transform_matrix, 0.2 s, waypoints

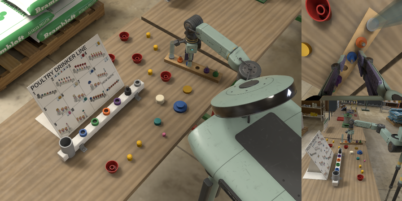R 754 -305 52, 0 0 -100, 82 -57 0, 34. Base. Camera -265 661 1528, 50 -35 -79, -58 -82 0
matrix: 0.567 0.824 0.004 0.754 0.824 -0.567 0.002 -0.305 0.004 0.002 -1.000 0.052; gripper: 0.034
base: 0.000 0.000 0.000

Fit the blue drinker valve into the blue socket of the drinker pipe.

matrix: 0.567 0.824 -0.002 0.754 0.824 -0.567 -0.005 -0.305 -0.005 0.002 -1.000 0.052; gripper: 0.006
